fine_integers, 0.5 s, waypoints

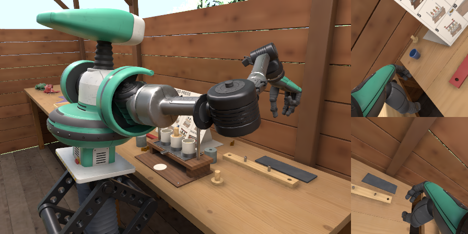R 509 -371 311, 0 0 -100, 98 -22 0, 31, tips 15 23 124, 24 70 126, 6 70 125, -10 40 66, -22 39 60. L 489 690 112, 5 17 -98, -97 26 0, 69, tips 15 -5 125, 23 -89 125, 6 -89 126, -10 -40 66, -22 -39 59. Base. Camera -267 -839 553, 56 78 -28, 81 -59 -3
50915,-37096,31128,-24513,-19610,-34,3149,1462,2339,12432,2423,7013,12575,638,6964,12504,-1001,4001,6591,-2162,3880,5956,48916,69033,11206,-18246,23750,1646,6874,1518,-477,12454,2340,-8853,12533,620,-8850,12557,-979,-4022,6570,-2152,-3909,5932,0,0,0

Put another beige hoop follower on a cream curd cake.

50924,-37094,31125,-24513,-19608,-36,3150,1473,2260,12430,2421,7018,12573,636,6969,12500,-1009,4022,6551,-2139,3879,5958,48869,68997,11265,-18244,23754,1647,6902,1523,-487,12456,2336,-8853,12535,618,-8866,12559,-981,-4011,6508,-2092,-3947,5941,-1291,2248,-506
